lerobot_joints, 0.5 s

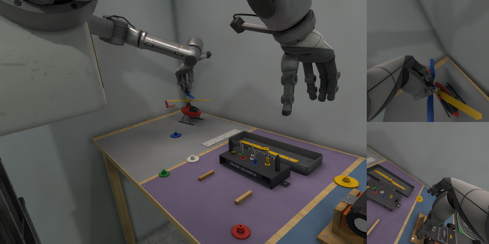R joints 58 72 -55 135 -129 82 -103, 482 -215 273, 0 0 -100, 100 0 0, 104, tips 9 -10 133, 25 112 135, 7 113 135, -11 113 131. L joints 64 61 -82 83 58 -91 134, 681 506 173, 0 1 -100, 4 -100 -1, 11, tips 16 -37 134, 26 -62 135, 6 -65 135, -11 -44 63. Torso joints 813. Base. Camera 37 -474 424, 49 80 -34, 83 -55 -12
{"right_j1.pos": 57.7, "right_j2.pos": 72.2, "right_j3.pos": -55.1, "right_j4.pos": 135.4, "right_j5.pos": -128.8, "right_j6.pos": 81.7, "right_j7.pos": -103.3, "right_grip.pos": 100, "right_thumb_x.pos": 8.8, "right_thumb_y.pos": -10.0, "right_thumb_z.pos": 133.1, "right_index_x.pos": 24.9, "right_index_y.pos": 112.2, "right_index_z.pos": 134.9, "right_middle_x.pos": 6.5, "right_middle_y.pos": 112.7, "right_middle_z.pos": 135.3, "right_ring_x.pos": -11.4, "right_ring_y.pos": 113.1, "right_ring_z.pos": 131.3, "left_j1.pos": 63.6, "left_j2.pos": 61.4, "left_j3.pos": -82.3, "left_j4.pos": 83.4, "left_j5.pos": 57.9, "left_j6.pos": -91.3, "left_j7.pos": 133.6, "left_grip.pos": 10, "left_thumb_x.pos": 16.3, "left_thumb_y.pos": -36.6, "left_thumb_z.pos": 133.9, "left_index_x.pos": 25.7, "left_index_y.pos": -61.8, "left_index_z.pos": 134.9, "left_middle_x.pos": 6.5, "left_middle_y.pos": -65.2, "left_middle_z.pos": 134.7, "left_ring_x.pos": -10.6, "left_ring_y.pos": -44.4, "left_ring_z.pos": 63.5, "t1.pos": 813.1, "forward.pos": 0.0, "left.pos": 0.0, "turn_left.pos": 0.0}

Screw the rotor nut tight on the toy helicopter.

{"right_j1.pos": 57.8, "right_j2.pos": 72.1, "right_j3.pos": -55.1, "right_j4.pos": 135.2, "right_j5.pos": -128.7, "right_j6.pos": 81.7, "right_j7.pos": -103.5, "right_grip.pos": 100, "right_thumb_x.pos": 8.8, "right_thumb_y.pos": -9.9, "right_thumb_z.pos": 133.1, "right_index_x.pos": 24.9, "right_index_y.pos": 112.2, "right_index_z.pos": 134.9, "right_middle_x.pos": 6.5, "right_middle_y.pos": 112.7, "right_middle_z.pos": 135.4, "right_ring_x.pos": -11.4, "right_ring_y.pos": 113.1, "right_ring_z.pos": 131.4, "left_j1.pos": 60.2, "left_j2.pos": 71.7, "left_j3.pos": -85.6, "left_j4.pos": 95.4, "left_j5.pos": 43.7, "left_j6.pos": -67.7, "left_j7.pos": 109.7, "left_grip.pos": 0, "left_thumb_x.pos": 17.3, "left_thumb_y.pos": -52.6, "left_thumb_z.pos": 128.9, "left_index_x.pos": 23.7, "left_index_y.pos": -54.4, "left_index_z.pos": 132.9, "left_middle_x.pos": 6.3, "left_middle_y.pos": -58.1, "left_middle_z.pos": 131.8, "left_ring_x.pos": -10.6, "left_ring_y.pos": -45.5, "left_ring_z.pos": 60.5, "t1.pos": 812.9, "forward.pos": 0.0, "left.pos": 0.2, "turn_left.pos": 0.0}
